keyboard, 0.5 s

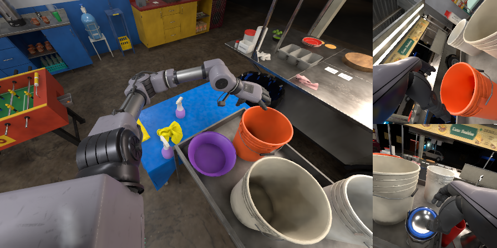R 377 590 -223, -4 90 43, 85 -19 49, 44, tips 15 17 124, 23 76 125, 5 76 125, -13 76 122, -34 77 109. L 292 452 429, 42 87 28, -88 30 38, 96, tips 15 12 123, 26 -105 124, 5 -106 125, -16 -106 122, -40 -102 103. Base. Head 79 54. Camera 893, 0 81 58, 100 0 0

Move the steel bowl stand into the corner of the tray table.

B 1 -4 2.7
